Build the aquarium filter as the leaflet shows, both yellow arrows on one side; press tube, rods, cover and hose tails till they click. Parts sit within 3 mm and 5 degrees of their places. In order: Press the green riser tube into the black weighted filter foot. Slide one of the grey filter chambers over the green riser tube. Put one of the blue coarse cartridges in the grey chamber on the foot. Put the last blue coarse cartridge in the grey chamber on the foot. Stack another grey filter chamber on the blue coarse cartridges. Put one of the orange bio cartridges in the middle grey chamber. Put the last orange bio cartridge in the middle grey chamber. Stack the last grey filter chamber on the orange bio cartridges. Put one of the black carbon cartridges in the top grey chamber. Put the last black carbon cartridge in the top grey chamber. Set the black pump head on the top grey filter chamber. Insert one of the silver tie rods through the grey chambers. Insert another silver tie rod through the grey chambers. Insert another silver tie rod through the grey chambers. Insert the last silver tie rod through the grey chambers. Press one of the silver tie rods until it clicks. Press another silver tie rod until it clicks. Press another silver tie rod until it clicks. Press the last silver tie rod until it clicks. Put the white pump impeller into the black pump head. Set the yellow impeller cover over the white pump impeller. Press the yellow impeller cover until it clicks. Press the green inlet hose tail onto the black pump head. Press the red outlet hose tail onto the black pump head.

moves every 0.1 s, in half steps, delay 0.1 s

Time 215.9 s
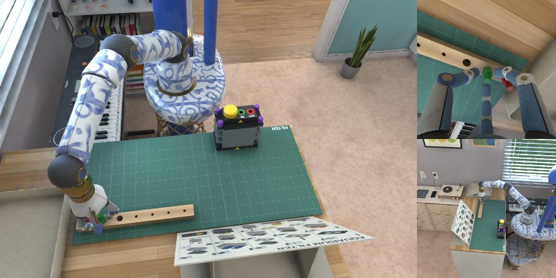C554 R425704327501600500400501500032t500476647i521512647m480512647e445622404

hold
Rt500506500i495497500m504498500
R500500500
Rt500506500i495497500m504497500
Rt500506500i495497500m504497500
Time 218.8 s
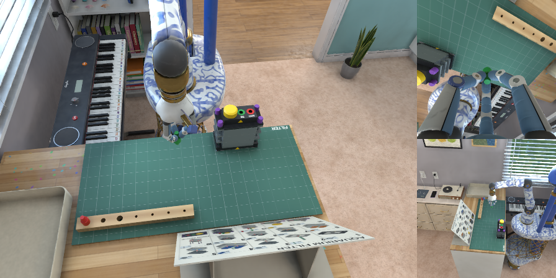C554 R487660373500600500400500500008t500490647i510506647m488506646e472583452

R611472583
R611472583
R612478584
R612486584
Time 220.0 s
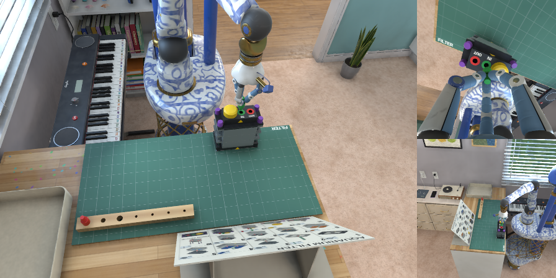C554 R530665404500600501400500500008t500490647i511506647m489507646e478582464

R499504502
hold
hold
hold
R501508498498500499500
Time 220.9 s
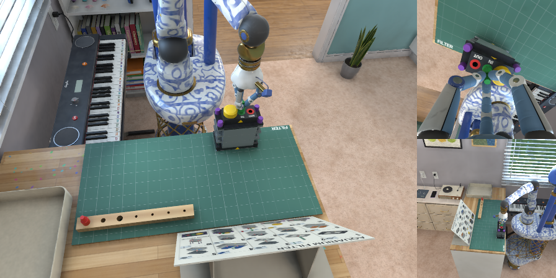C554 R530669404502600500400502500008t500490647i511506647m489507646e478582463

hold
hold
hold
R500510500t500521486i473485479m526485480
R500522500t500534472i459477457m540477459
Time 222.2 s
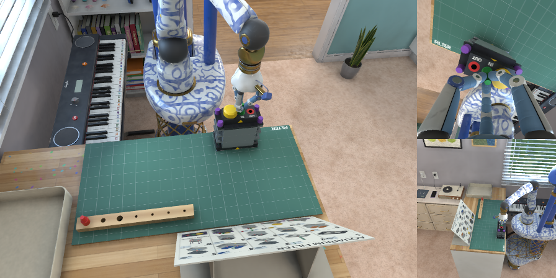C554 R530671404501600499400501500005t500492645i510506646m489506645e478582462

hold
hold
Rt500537467i456474445m544476447
Rt500509492i478487481m522488482
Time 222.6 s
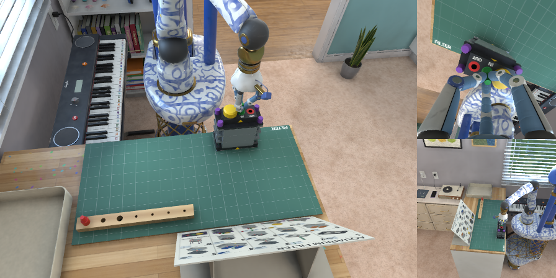C554 R530671404502600499400502500005t500492645i510506646m489506645e478582463

Rt500480498i509505497m490506497
Rt500483495i513508498m487508498
Rt500481495i512510497m488509497
Rt500497502i509507502m492506502
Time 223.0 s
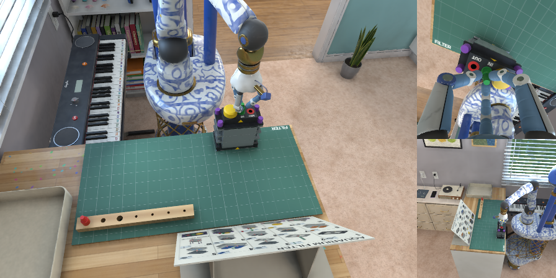C554 R530671404502600500400502500028t500476641i517510643m481510642e478582463

Rt500504506i501500504m500500504
Rt500508505i497497504m504498504
Rt500505503m505497503
hold
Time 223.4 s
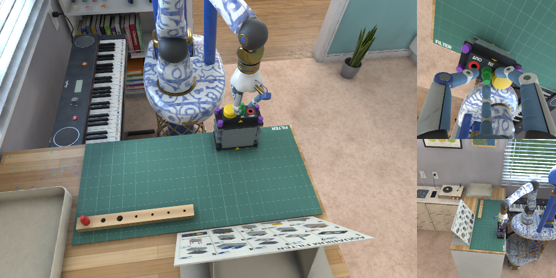C554 R530671404502600500400502500031t500478646i521512646m479512646e478582463

hold
hold
hold
R500476500t500497500i502501501m498501500
R496452499
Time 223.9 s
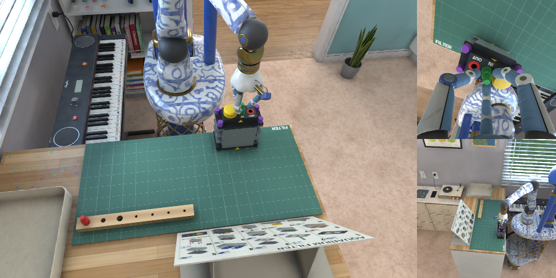C554 R530671404502600500400502500027t500479647i519511646m481511647e478582463

R477442487i502501500
R455444470
R429462451
R406484435
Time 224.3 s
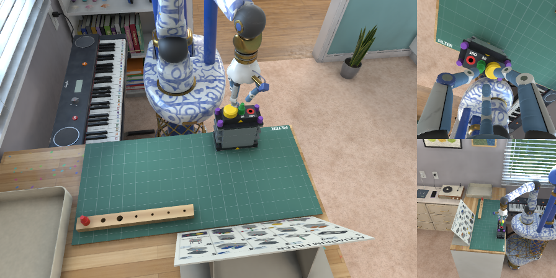C554 R523659400503600500400503500032t500476647i520512647m479512647e477581466

R393502428
R392512427500502503500
R393518428
R395522427500500503500
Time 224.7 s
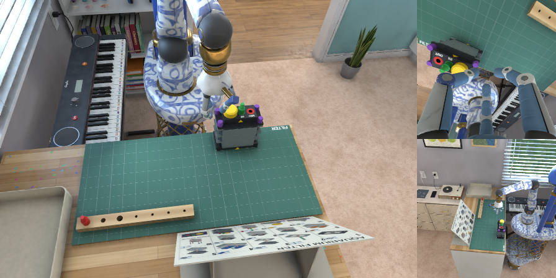C554 R501660385502600500400502501032t500476647i521512646m479512647e474582460

R395522427
R395524427e469514440
R393524428
R392524427
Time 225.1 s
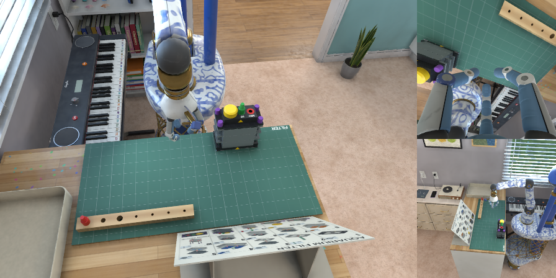C554 R478664369502600501400502500032t500476647i521512646m479512647e468585446

R395522427
R395524427
R395524427
R395524427
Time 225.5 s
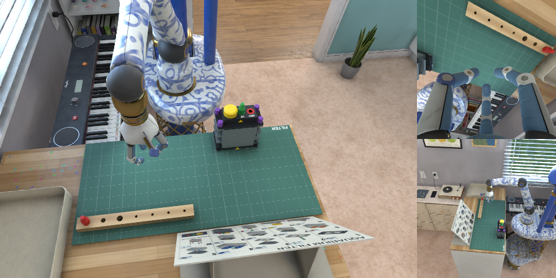C554 R454669353502600501400502500032t500476647i521512646m479512647e459592431

R395526427
R396530428
R399538428
R404548431
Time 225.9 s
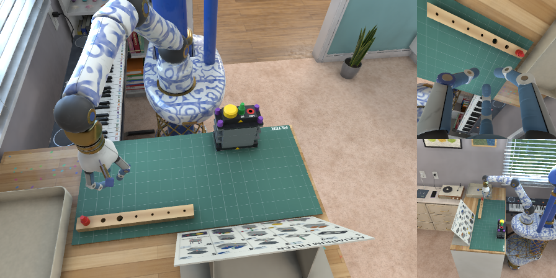C554 R431675338502600501400502500032t500476647i521512646m479512647e449607414

R415564440
R433574452
R459566468
R482552484
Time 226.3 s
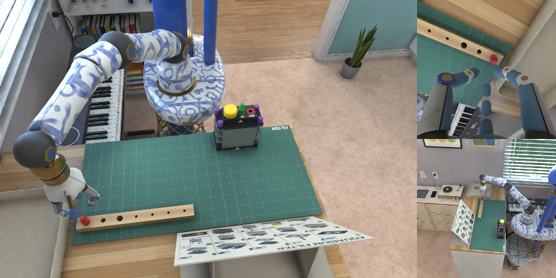C554 R414689327502600500400502500032t500476647i521512646m479512647e441626402

R497534495
R500520497499500502500
R501510498
R501506498
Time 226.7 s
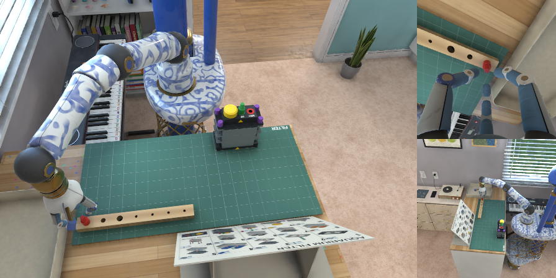C554 R413696326501600500400501500032t500476647i521512646m479512647e441628402

hold
hold
hold
R502514501e493500502
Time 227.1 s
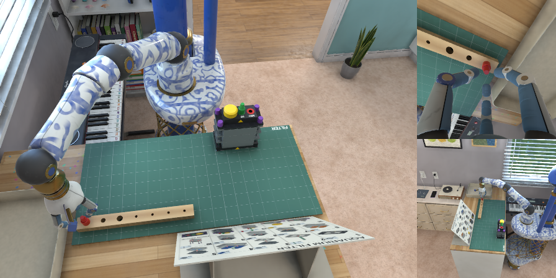C554 R413696325501600500400501500032t500476647i521512646m479512647e441628402

R502528501e492502501
R501530498e496506499
R501522498
R500516500
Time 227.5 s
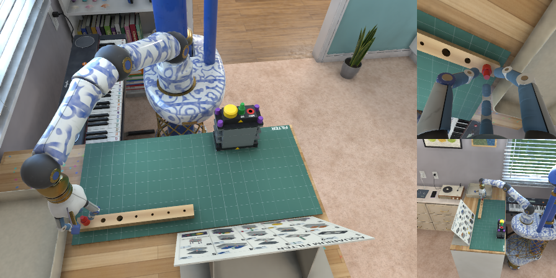C554 R413702325501600500400501500032t500476647i521512646m479512647e440629402

R499514502
R500508500
hold
hold
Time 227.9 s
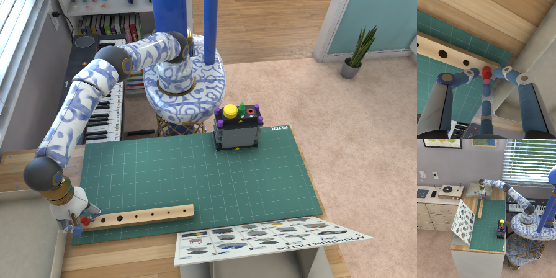C554 R413704325501600500400501500032t500476647i521512646m479512647e439629402

hold
Rt500505500i496497500m505497500
hold
Rt500505500i496497500m505497500
Rt500505500i496498500m505497500
Rt500505500i496498500m505497500
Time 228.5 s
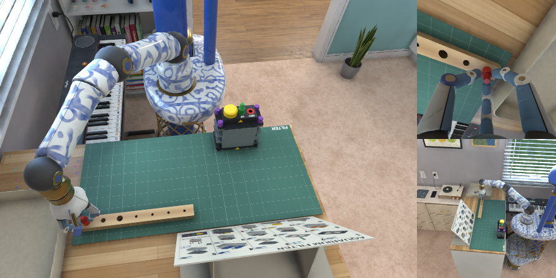C554 R413704325501600500400501500021t500482647i517509647m484509647e439629402

Rt500505500i496498500m505497500
Rt500505500i496498500m505497500
Rt500505500i496497500m506497500
Rt500501500i499500500m502499499
